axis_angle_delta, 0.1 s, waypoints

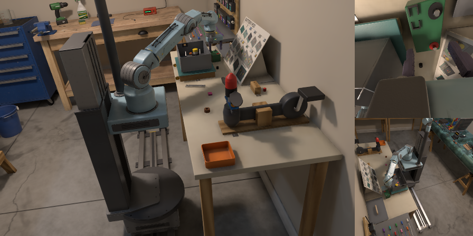R 515 533 904, 0 0 -100, 100 9 -1, 60. Base. Camera 214 -1300 1539, 1 85 -52, 99 -8 -11

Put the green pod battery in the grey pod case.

position: 0.0 0.0 -2.5; rotation: -0.14 -0.17 0.98 0.9
base: 0.0 0.0 0.0
